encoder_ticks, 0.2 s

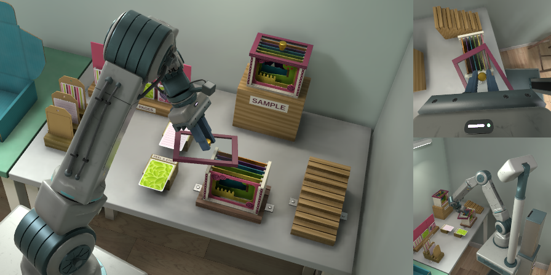R joints 16 30 28 113 125 -64 132, 516 -69 187, -1 -56 -83, -100 -6 5, 18. Torso joints 544. Camera -337 -466 1158, 64 30 -71, 48 -87 7
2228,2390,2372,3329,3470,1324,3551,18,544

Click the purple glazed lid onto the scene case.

2262,2430,2352,3258,3497,1278,3555,0,544
